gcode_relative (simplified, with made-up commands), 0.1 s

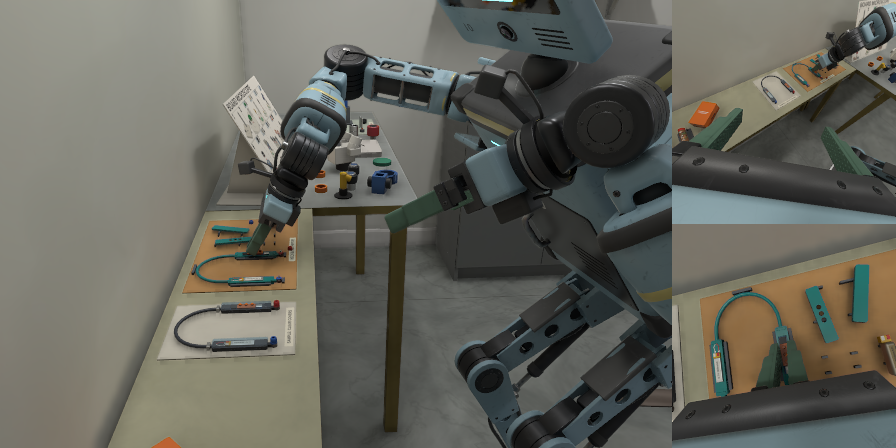R 618 -198 23, 49 -10 -86, -19 -98 0, 11. L 463 265 269, 50 -64 -59, -83 -55 -10, 110. Base. Camera 704 786 504, -23 -88 -41, -97 25 -1

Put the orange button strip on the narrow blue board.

T1 G91 G1 X0.3 Y-0.1 Z-1.3 A0.0 B0.0 C0.0 S0.6
